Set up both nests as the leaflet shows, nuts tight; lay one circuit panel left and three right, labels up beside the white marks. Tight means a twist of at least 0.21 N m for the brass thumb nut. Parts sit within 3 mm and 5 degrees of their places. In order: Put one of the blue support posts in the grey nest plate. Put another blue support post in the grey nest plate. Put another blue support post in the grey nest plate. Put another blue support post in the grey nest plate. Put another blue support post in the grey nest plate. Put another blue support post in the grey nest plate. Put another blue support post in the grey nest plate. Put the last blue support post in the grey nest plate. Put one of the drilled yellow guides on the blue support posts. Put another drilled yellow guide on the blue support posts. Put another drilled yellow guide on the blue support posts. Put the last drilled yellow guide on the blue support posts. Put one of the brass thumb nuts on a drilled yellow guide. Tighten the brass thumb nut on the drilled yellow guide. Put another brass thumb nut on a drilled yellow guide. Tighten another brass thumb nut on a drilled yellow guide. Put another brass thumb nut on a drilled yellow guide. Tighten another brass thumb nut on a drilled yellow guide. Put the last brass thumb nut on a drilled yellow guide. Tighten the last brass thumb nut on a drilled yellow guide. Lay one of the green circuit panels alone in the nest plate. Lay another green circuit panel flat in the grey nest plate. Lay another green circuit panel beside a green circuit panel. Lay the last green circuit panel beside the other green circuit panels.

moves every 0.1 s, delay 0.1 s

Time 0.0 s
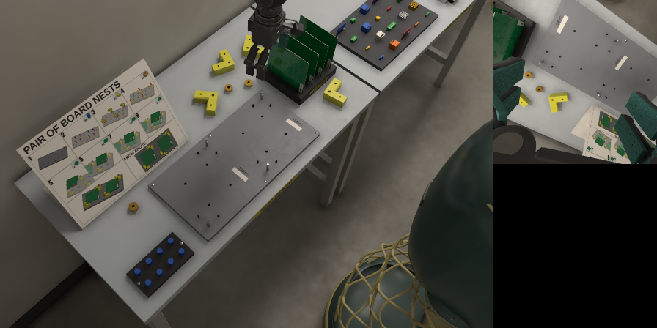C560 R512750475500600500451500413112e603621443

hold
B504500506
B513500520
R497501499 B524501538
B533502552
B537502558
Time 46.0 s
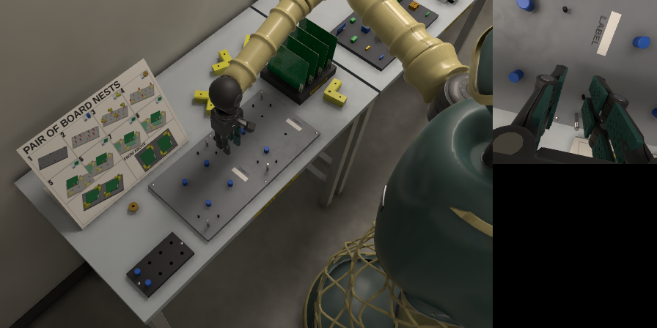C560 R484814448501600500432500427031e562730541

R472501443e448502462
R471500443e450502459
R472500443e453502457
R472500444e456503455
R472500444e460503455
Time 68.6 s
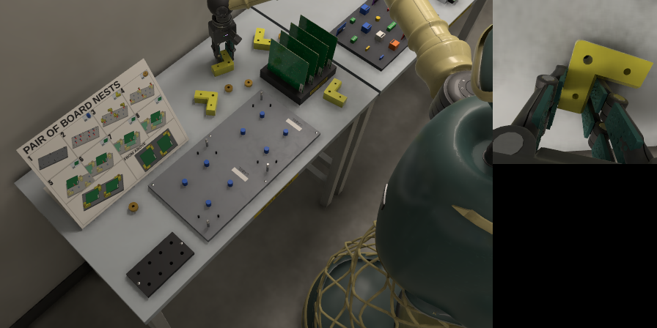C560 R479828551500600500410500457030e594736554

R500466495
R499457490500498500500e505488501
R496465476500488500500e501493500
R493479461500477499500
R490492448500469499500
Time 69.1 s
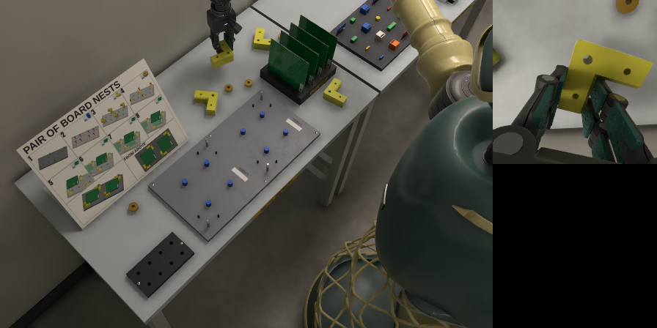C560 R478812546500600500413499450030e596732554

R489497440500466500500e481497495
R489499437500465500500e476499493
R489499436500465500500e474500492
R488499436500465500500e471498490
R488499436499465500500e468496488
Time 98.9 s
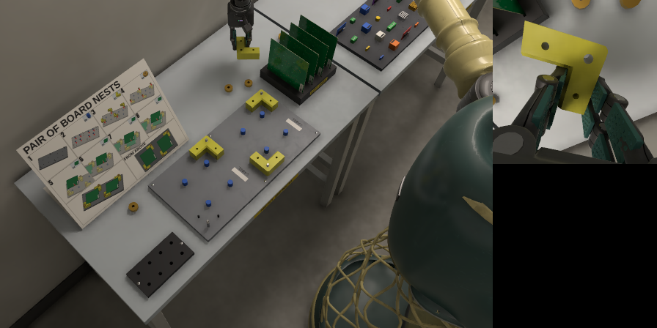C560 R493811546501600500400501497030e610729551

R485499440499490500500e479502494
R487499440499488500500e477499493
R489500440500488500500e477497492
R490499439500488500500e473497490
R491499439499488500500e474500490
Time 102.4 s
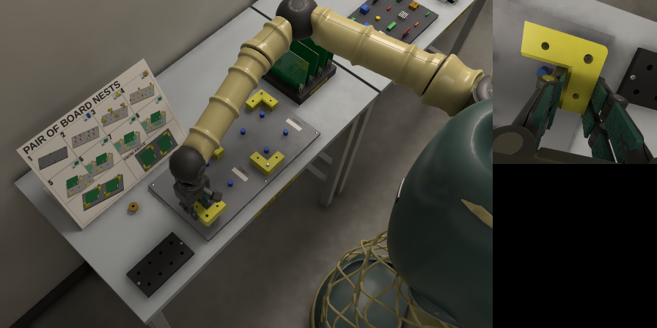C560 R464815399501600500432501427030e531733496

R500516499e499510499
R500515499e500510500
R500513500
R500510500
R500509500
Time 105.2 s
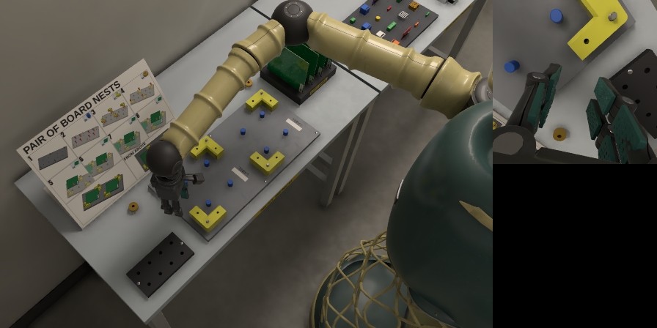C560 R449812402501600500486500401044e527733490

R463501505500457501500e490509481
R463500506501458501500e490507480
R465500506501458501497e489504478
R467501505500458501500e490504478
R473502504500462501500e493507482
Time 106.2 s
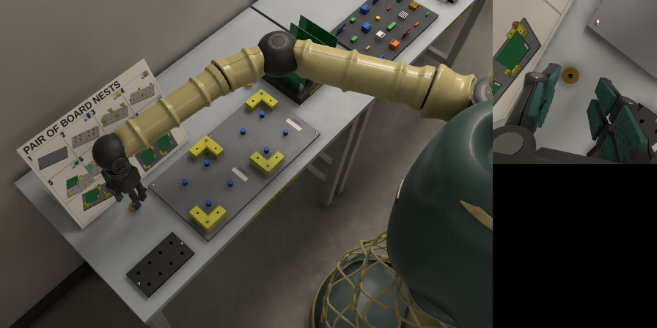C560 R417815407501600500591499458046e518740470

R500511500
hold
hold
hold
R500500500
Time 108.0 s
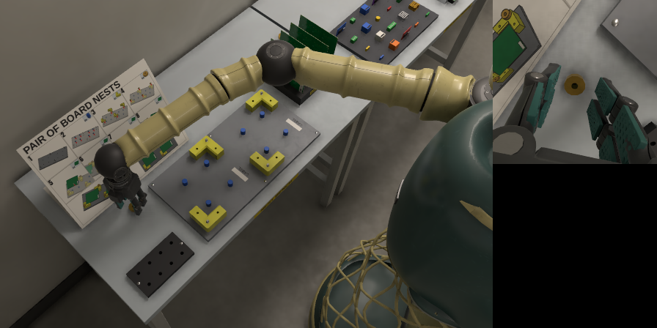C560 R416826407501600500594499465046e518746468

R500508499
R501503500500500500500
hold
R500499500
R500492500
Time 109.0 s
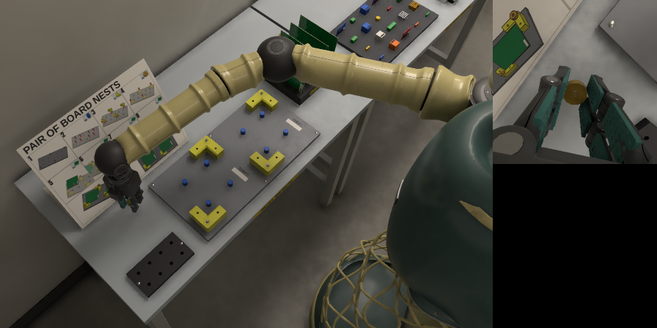C560 R417818407500600500594500466024e518742470

R516491494500479499500
R522491494500465499500e506492515
R532495492500454499500e509497521
R540498490500448500500e510498524
R542499489500445499500e511499523
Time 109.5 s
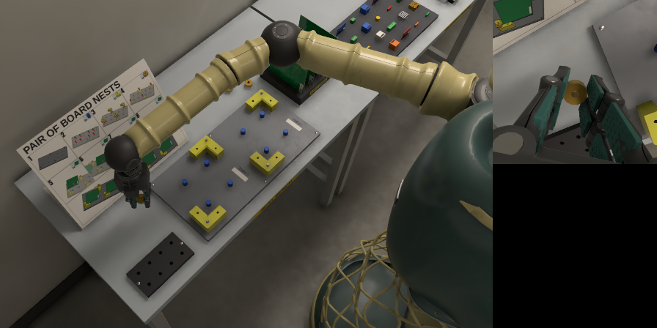C560 R428811404500600500599500516024e521736478

R543499488500444499500e510499521
R544500487500444499500e510500519
R544500488500444499500e509499517
R543500488500443499500e509498515
R541500488500444499500e507497512
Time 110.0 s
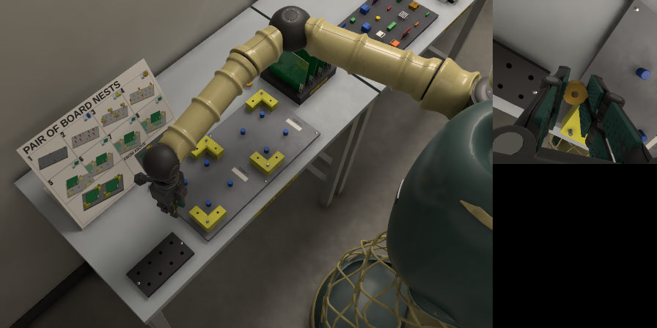C560 R451811398499600500537500593024e527735490

R536500490500448499500e506499510
R528499492500454499500e504501507
R521501494500467499500
R515502496500481499500
R511504497500492499500
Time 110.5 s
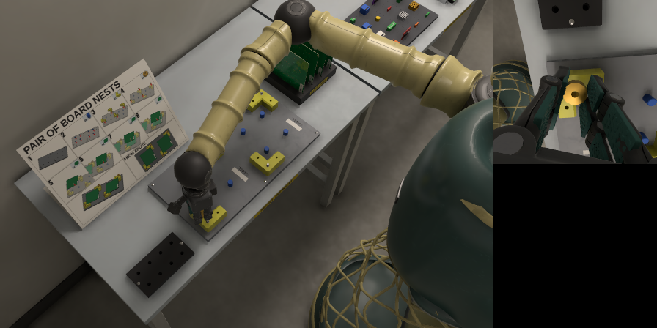C560 R468811393500600500452500588024e530734495

R508505497
R505504498
R502502499500500500500
hold
hold
R500503500
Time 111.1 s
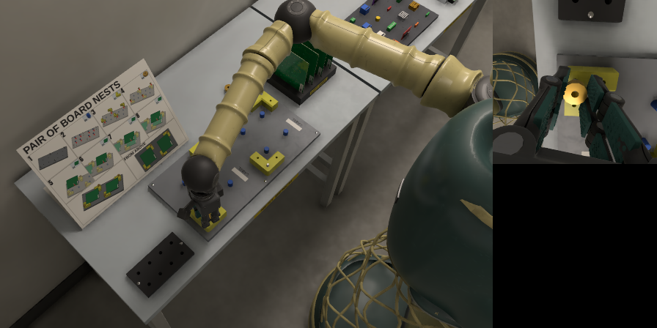C560 R472813392501600500446501584024e531735495

R500507499
R500509499
R500508500
R501506500
R501505500500502500500
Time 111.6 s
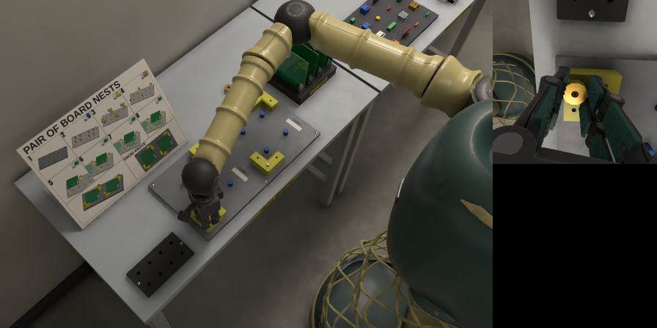C560 R472816392501600500446500584024e530736495

R500503499500517500500e500504500
R500501499500533500500e500505500
R500500499500543500500e500504500
R500500499500549500500e500502500
R500500499500551500500e501503501
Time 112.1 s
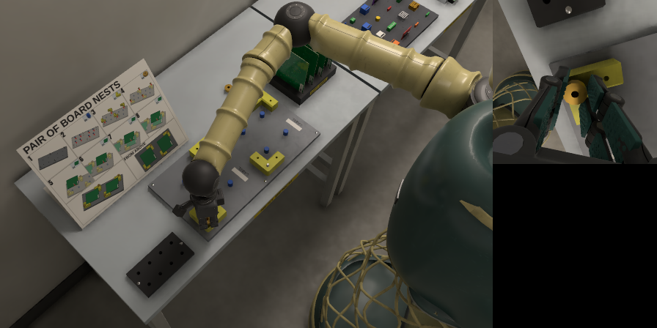C560 R472818392501600500484500599024e530738495

R500500500500550500500e500504501
R499500500500551500500e500503500
R499500500500551500500e500504500
R499500500500550501500e501503501
R499500500500546501500
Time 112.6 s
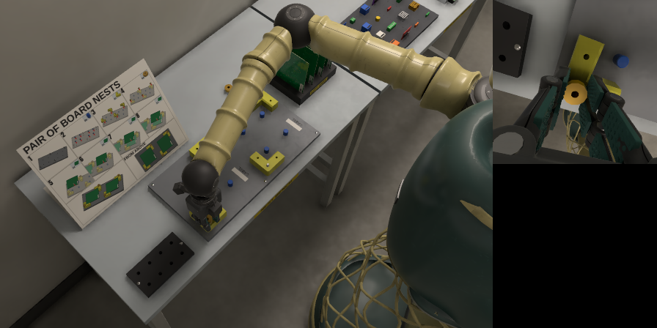C560 R472818392501600500572499570024e530739495

R499500500500539500500e500501500
R499499500500522500500
hold
hold
R500500500500500500500
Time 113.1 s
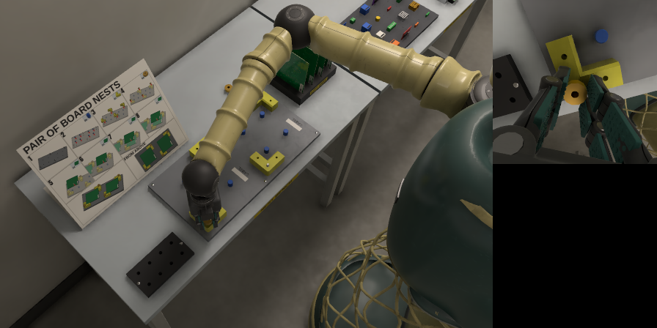C560 R472818392501600500598499522024e530740495

hold
hold
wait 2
R500500500500500500514
R500500500500500500509
hold
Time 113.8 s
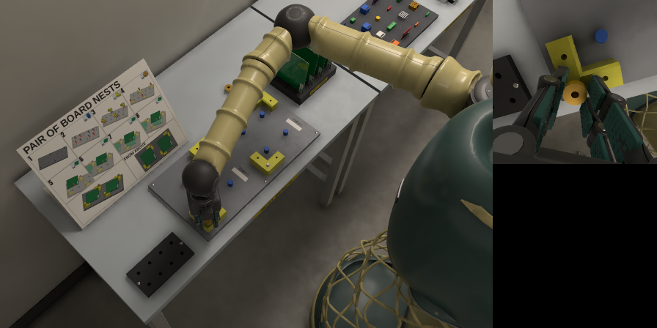C560 R472818392501600500598499522034e531740495

hold
R502499500
R506499501
R507499506
R502500514
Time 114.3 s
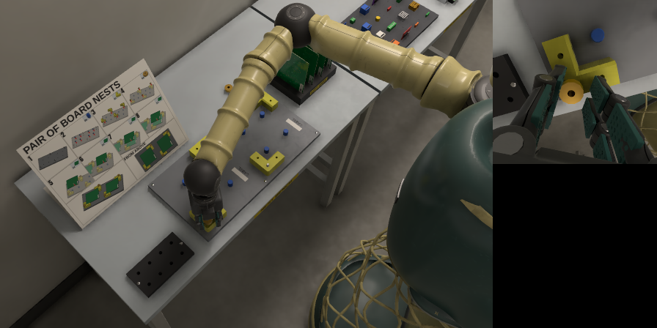C560 R473818392501600500598499522034e531739496

R496500517e506500509
R490500510e500503500
R490500494e493504489
R497500471e487503479
R507499466e487499479
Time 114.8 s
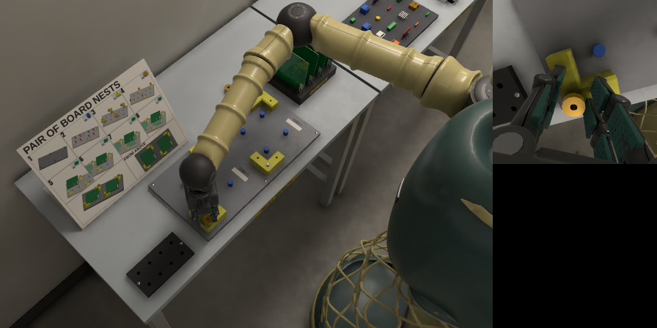C560 R470818394502600500598498522035e532740497

R514499480e495499492
R512499504e506500510
R502499529e514499522
R494499533e514498522
R488499519e505498508
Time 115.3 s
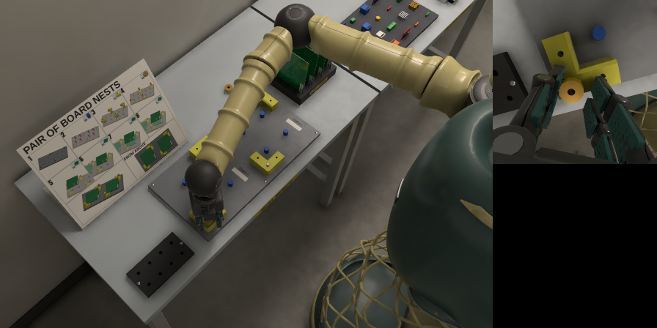C560 R473818394500600499597500523035e531740496

R489498496e494500491
R497499471e486500478
R507500466e487501479
R513500480e495500492
R511500504e506499510
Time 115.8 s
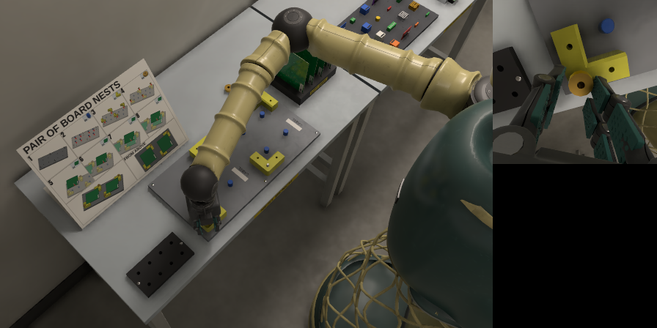C560 R473818387501600500598499522033e529740492

R503500529e515499524
R494500533e513500520
R488501519
R489501496
R497501471e486502478
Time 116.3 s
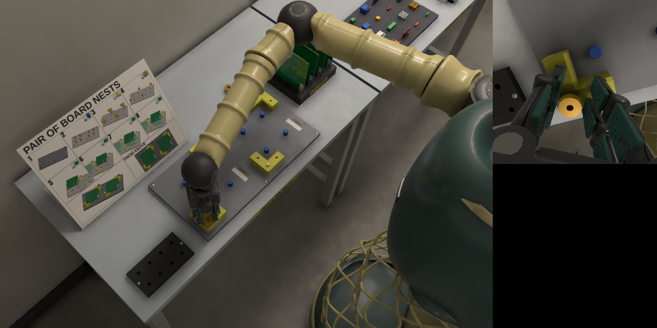C560 R470818396501600499598499522033e532740498

R507500466e488504480
R513500481
R513500496
R509501502
hold
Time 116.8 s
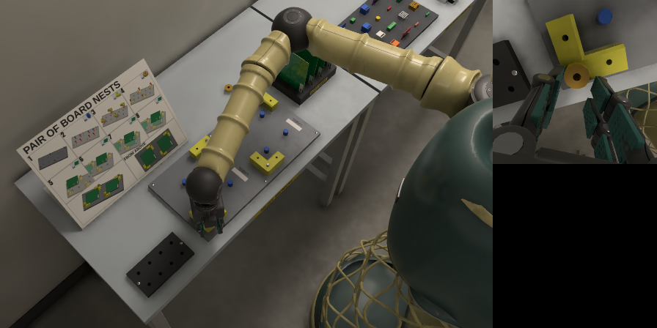C560 R474818387500600500597500522036e529740492

hold
R501500519
R496500535e514499522
R490500529500501499507e509500514
R487500507e498500497
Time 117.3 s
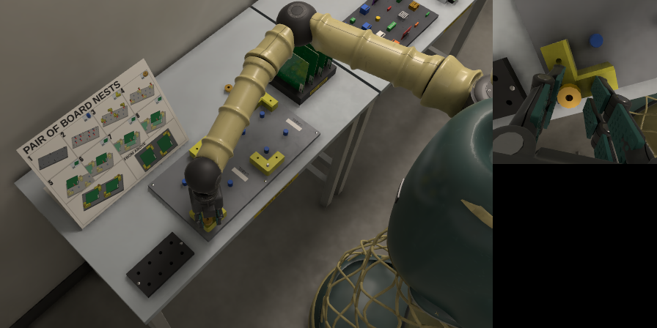C560 R472818395500600499598500522035e532739497

R494500480e488501481
R504500464e486503477
R511499473e492501487
R514500495e501499502
R507500521e511498518
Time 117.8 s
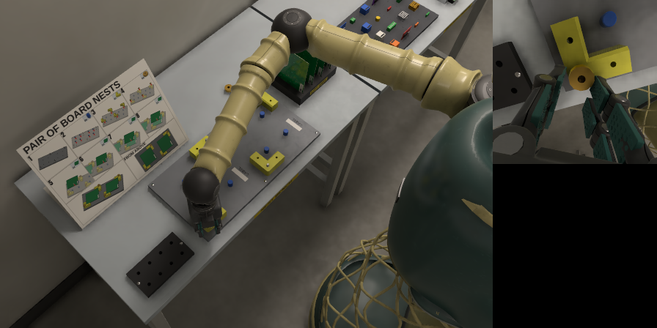C560 R473818387501600500598499522033e529740492

R497499535e516499525
R490499527e508500512
R488499506e498500497
R493499480e489500483
R504501465e485501476
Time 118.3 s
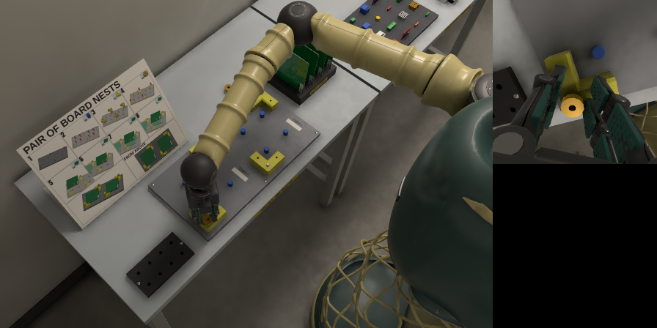C560 R470818395501600499598499522035e532740497

R511500473e492501487
R514499494e502502503
R506500521e511498518
R497500535e514498522
R490500526e509500514
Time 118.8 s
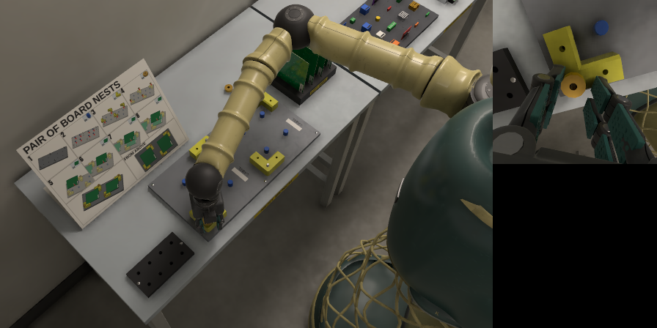C560 R473819392500600500597500522035e530740495

R488500506e498500497
R494500480e488502481
R504500465e486502477
R511500473e492500487
R514500493e501499502
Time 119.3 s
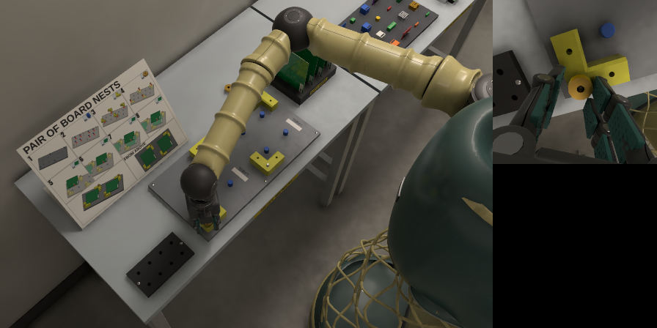C560 R472819388501600500598499522034e529740493

R509500511e507499512
R502499519e508499513
R497499513e505499508
R496498505
R496499500
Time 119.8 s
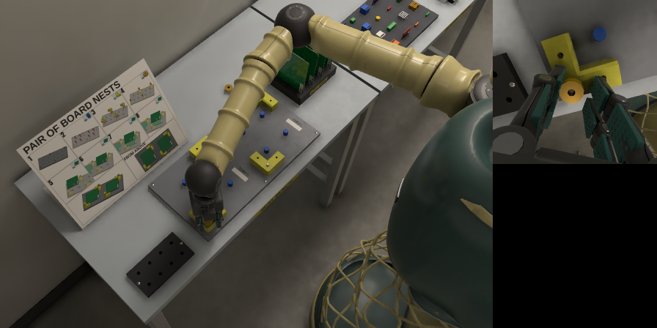C560 R473819392500600499597500522033e531740496

hold
hold
hold
hold
hold
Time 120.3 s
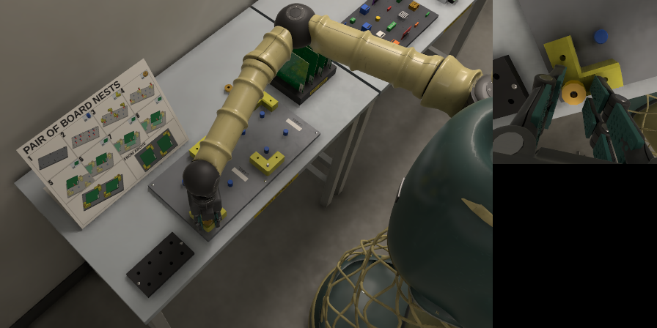C560 R472819392501600500598500522033e531739495

R500500499500500500483
hold
hold
hold
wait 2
R500499500500509500490e500502500
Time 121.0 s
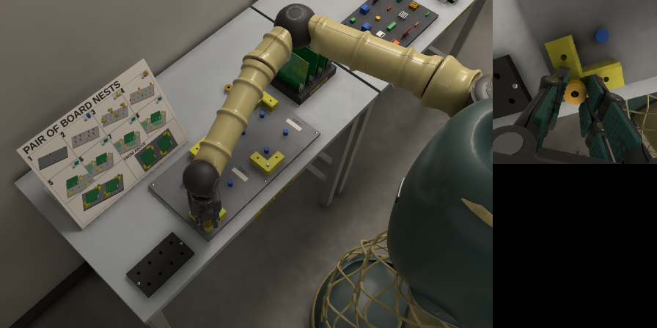C560 R472819392501600500598500522024e531739495

R500499500500526500500e501504501
R500499499500538500500e501504501
R500499499500542500500e499502498
R500499499500536500500
R500500500500496500500e500500500
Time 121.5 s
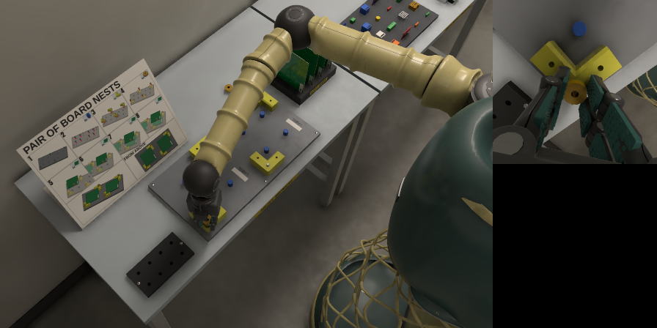C560 R472819392500600500597500474024e531741495

hold
hold
R500500500500500500500
hold
R500500499500501500500
R500500499500511500500
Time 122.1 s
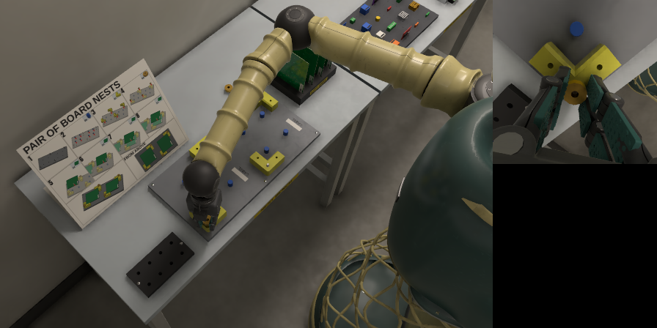C560 R472819392500600500597499477023e531741495

R500500499500524500500e500501500
R500500500500522500500
R500500500500511500500
hold
hold
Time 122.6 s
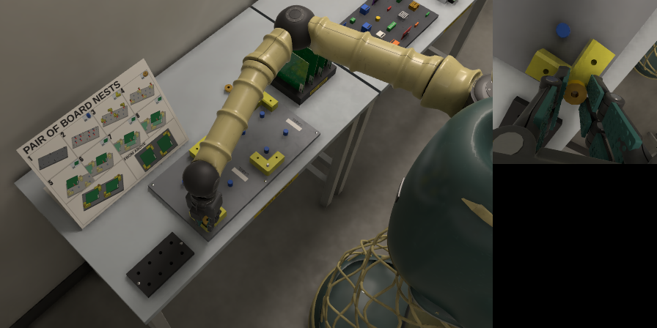C560 R472819392500600500590500456024e531741495

R500500499500502500522
hold
hold
hold
R500496500
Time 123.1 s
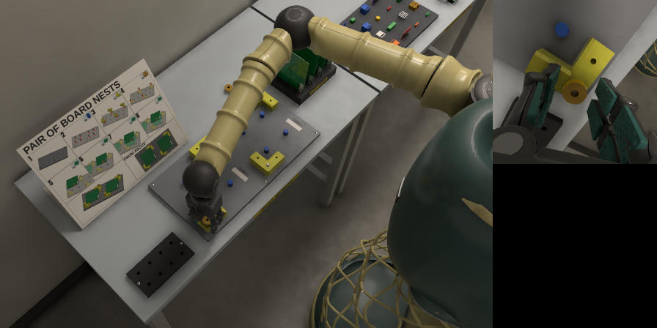C560 R472819391500600500589500454046e531741495

R500489500e501496502
R501483504e503495505
R502479512500501500500
R503481525500502500500
R504491541500502500500e522495531
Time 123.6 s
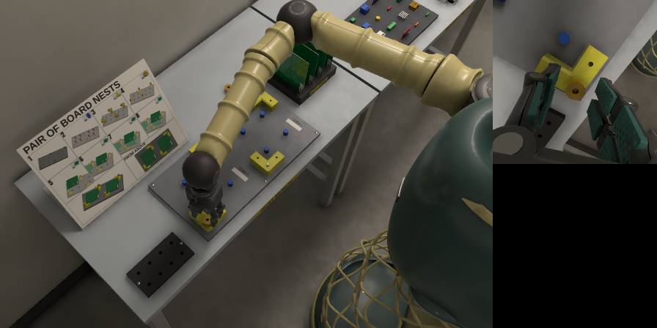C560 R473811395500600500588500453046e532738497

R504499553500503500500e529500538
R505502558500503500500e533499540
R505501560500503500500e535498539
R506500559500503499500e535499535
R505501558500503499500e534499532
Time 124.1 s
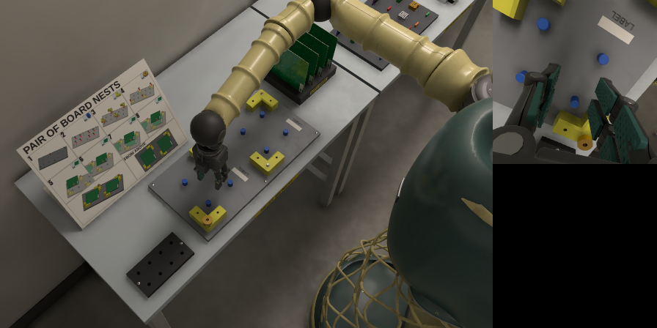C560 R475810424500600499586500449046e548736516

R505502559501504500500e535499530
R506503560501504500500e536499529
R505498560500503500500e535495526
R506502558500503499500e534501523
R504500558500503500500e533498521
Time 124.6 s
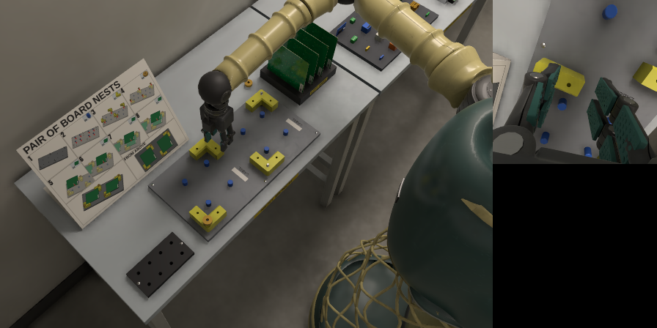C560 R479811456500600499582499443046e567735533

R505502559501503500500e533498519
R507502558501503500500e533501518
R506500559500504500500e532501516
R506502558500504500500e530502514
R505501558501503500500e525499511
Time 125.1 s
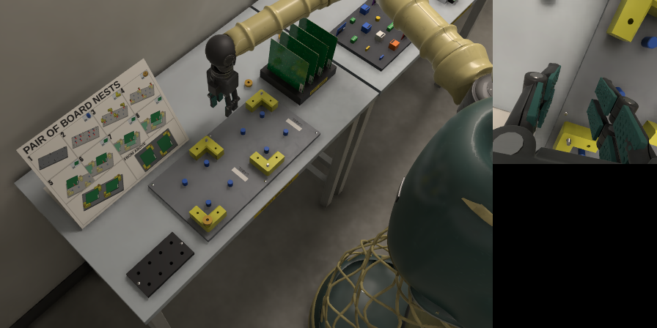C560 R482812488500600499579499438046e586735543

R505502557501503500500e525501510
R504504552501504500500e521502508
R504508542
R503512527
R501513512
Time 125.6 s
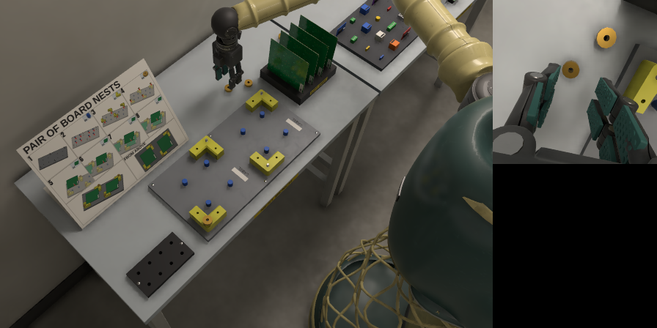C560 R484815515500600499575499434046e598736548

R500513502
hold
R500501498500500500500
R500499499
hold
R500502499
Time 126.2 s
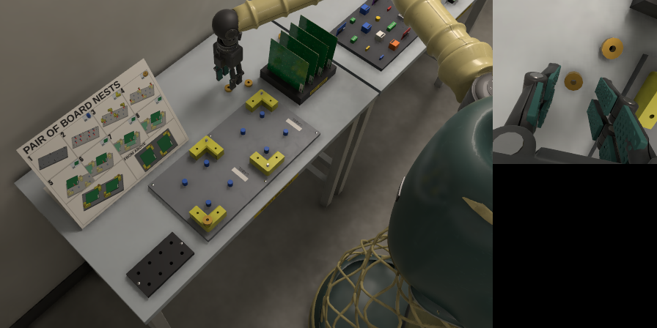C560 R484819517500600499575499434046e598737548

R499506498500501500500
R499512498e498508499
R498519498e496511498
R499521499e496511498
R499517500
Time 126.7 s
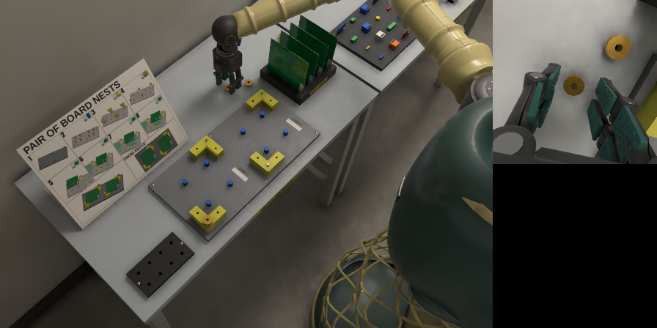C560 R484825516501600499575499434046e597740547

R500512500500501500472
hold
hold
R501499499
hold
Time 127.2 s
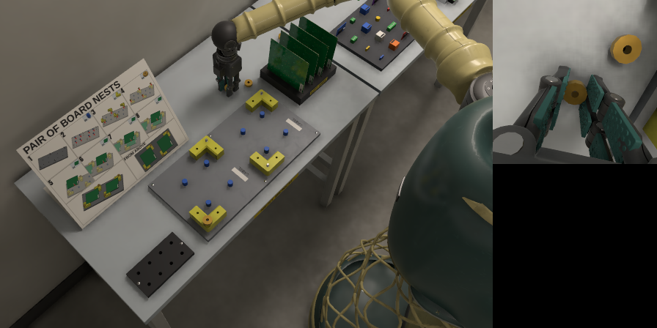C560 R484830517501600499574499433024e596742547

hold
R499496499
R500488499
R500477499
R500464497e504488502
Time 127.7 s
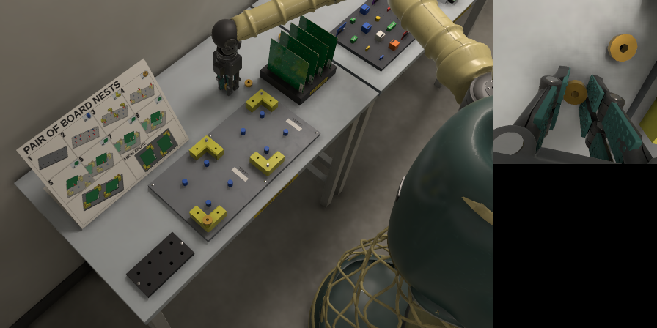C560 R484827517500600499574499433024e597741547

R499462494500498500500
R498472491500494500500
R496484486500486500500
R494490479500472500500e489498496
R492493471501460500500e484500494
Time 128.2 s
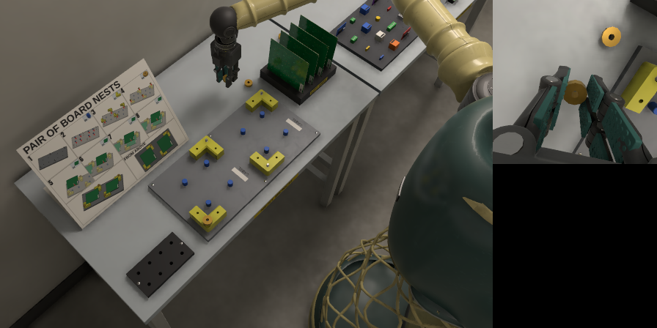C560 R483812512500600499584500446024e597735547

R491497462501451500500e480499492
R488498455500446500500e476499490
R488499454500445500500e473499488
R488500454500445500500e473501487
R488499454500445500500e472499486
